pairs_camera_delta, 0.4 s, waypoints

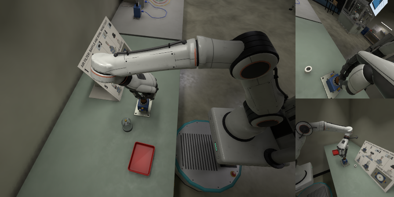R -23 -18 707, -1 54 84, 93 -30 21, 20, tips 21 45 176, 33 86 178, 9 87 178, -14 58 90, -30 56 81. Base. Camera 722, 1 -53 -85

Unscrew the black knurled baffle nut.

position x=+0 y=-2 z=+1 rotation rx=+0.9 ry=-26.3 rz=-42.5 grip=-15 thumb thumb_x=+0 thumb_y=+5 thumb_z=-1 index index_x=+0 index_y=-2 index_z=-1 middle middle_x=+0 middle_y=-3 middle_z=-1 ring ring_x=+0 ring_y=+1 ring_z=-4 little little_x=+1 little_y=+1 little_z=-3 | base forward=+0 left=+0 turn_left=+0.0
